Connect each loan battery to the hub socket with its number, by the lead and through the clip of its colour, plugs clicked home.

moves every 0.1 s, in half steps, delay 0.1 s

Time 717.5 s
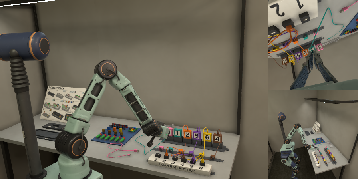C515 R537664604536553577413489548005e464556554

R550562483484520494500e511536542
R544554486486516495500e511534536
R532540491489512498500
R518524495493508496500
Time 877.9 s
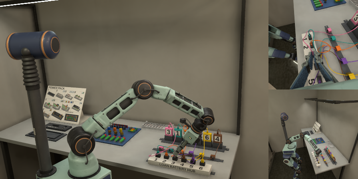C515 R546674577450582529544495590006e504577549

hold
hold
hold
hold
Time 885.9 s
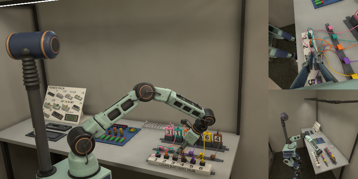C515 R546677578448582525544500590006e505581550

hold
hold
hold
hold
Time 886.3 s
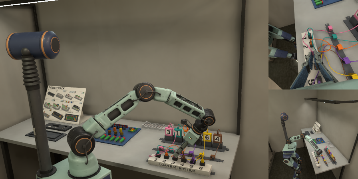C515 R546677578448582525544500590006e505581550

hold
R500504500499500502512
hold
hold
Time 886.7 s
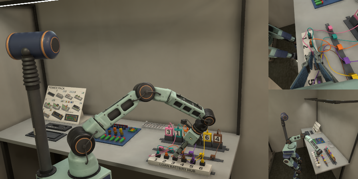C515 R546677578447581525543501590013e506582550

hold
hold
R504494498
R510484495
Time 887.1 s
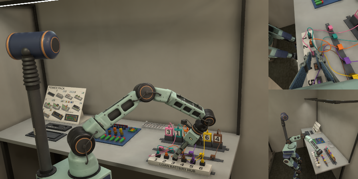C515 R546677578447581525543501590018e506582550

R519470490e500500497
R525458487501500498500
R527444487
R527434487500502500500
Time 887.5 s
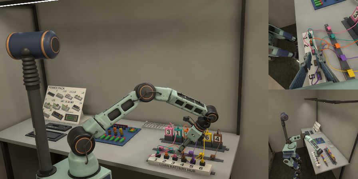C515 R551669576448582525543500590018e506581548

R519436493498512499500
R510446504495526496500
R502460513494544492500
R498472520491560489500e438424507
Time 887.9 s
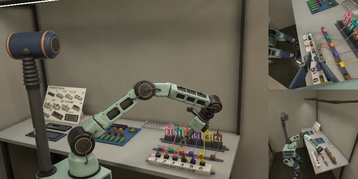C515 R555656575454584530556501583018e501572546

R495480524488568489500e426424515
R495482530487572491500e420430515
R494484532485572492500e418438518
R494486532483572493540
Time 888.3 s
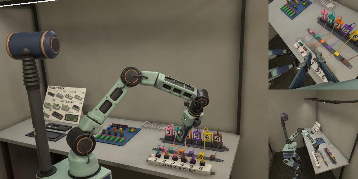C515 R553652581480589540590501543018e484557549

R495488536481574497540
R494488540482578500540
R495488539482574500540
R497490534485564502540
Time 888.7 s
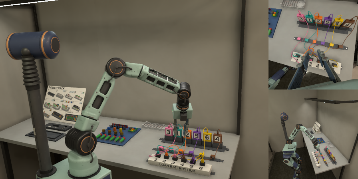C515 R552649589503595533599502487049e468550555

R498494527489548504540
R500496518493530502540
R501498508497514500540
R499500502500504500539
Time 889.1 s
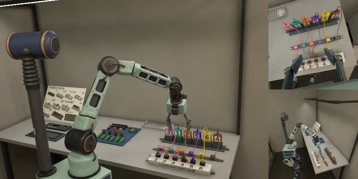C515 R552648594510597523590501457106e464551560

hold
R500500500
hold
hold
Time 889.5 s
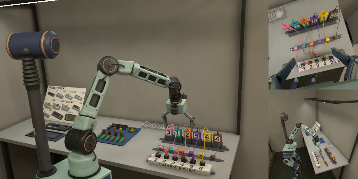C515 R552648594510597523590501456138e464550560

R498500506499502502460
R497502513499504502460
R493502523500508500460e491506519
R491502532500512500500
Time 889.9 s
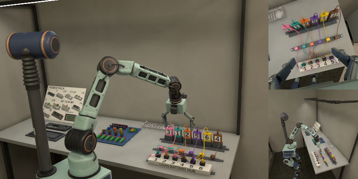C515 R551648596510597522589501454138e463551562

R488502538497512500500
R490504539497512500500
R490504539499514502500
R490504542500514500460
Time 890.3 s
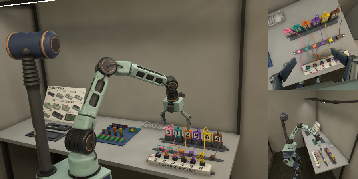C515 R549649604512597520584501445123e461553567

R489508543500514500460
R487516545499516502460
R490524547499516502460
R490530547499516502460
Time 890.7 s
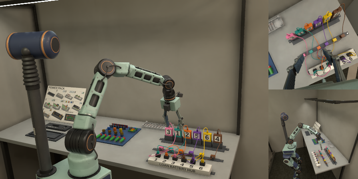C515 R546651614513598517577501436066e459557574

R492536546500514500460
R493542542500512500472
R495548533500510500500
R497552524500508500500
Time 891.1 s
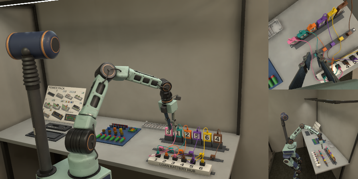C515 R545660623514598515570501428016e459564580

R500556518e505530525
R502554513502502501500e507530522
R501540508500502500500e507520514
R500524506501502498500e503510505
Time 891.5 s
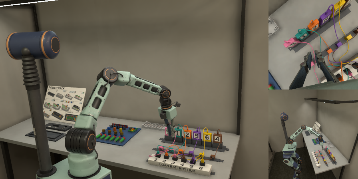C515 R545672627514598514567501426016e460570585

R500510503
hold
hold
hold
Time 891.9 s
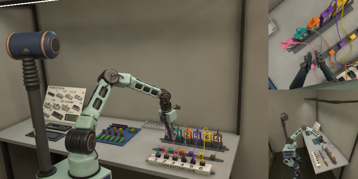C515 R545674628515598515567501426016e461571585

hold
hold
hold
hold
